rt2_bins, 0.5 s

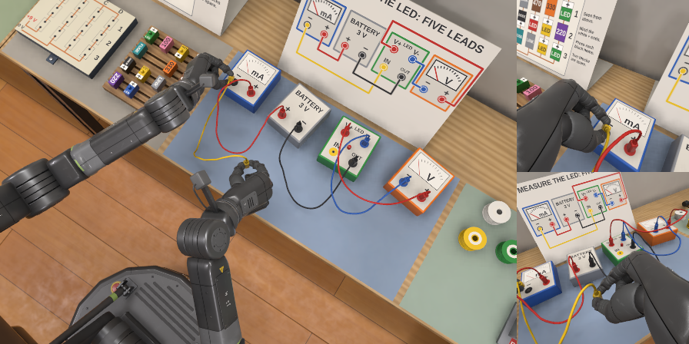R 567 -13 953, 42 57 -71, 81 -59 0, 0, tips 15 37 124, 16 57 125, 7 45 63, -10 43 56, -22 42 51. L 715 175 903, 57 -36 -74, -57 -82 -4, 0, tips 2 -37 123, 17 -52 124, 7 -45 62, -10 -43 56, -22 -41 51. Base. Camera 389 -214 1873, 19 18 -96, 66 -76 -1

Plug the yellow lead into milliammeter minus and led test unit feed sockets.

0 127 130 128 128 128 130 255 128 128 128 128 128 128 128 128 128 128 128 128 128 128 128 126 131 128 128 128 131 255 128 128 128 128 128 128 128 128 128 128 128 128 128 128 128 130 130 126
